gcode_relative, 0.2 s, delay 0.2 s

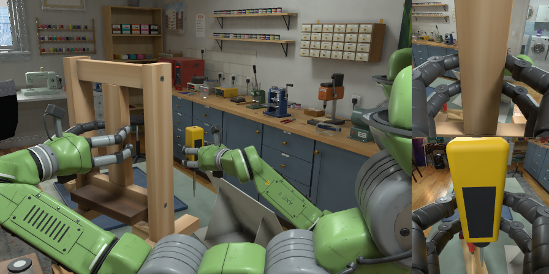R 607 -289 395, 83 -53 -17, -54 -84 0, 34, tips 18 -25 145, 18 25 145, -18 25 145, -18 -25 145. L 598 78 541, -17 -98 5, -98 17 -1, 42, tips 19 31 143, 18 -28 144, -18 -27 144, -18 31 145. Base. Camera 143 651 747, 40 -87 -28, -91 -42 2

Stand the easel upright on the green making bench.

T1 G91 G1 X13.0 Y-4.5 Z-44.5 A0.0 B0.0 C0.0 S19.3
T2 G91 G1 X0.0 Y0.0 Z0.0 A0.0 B0.0 C0.0 S27.6
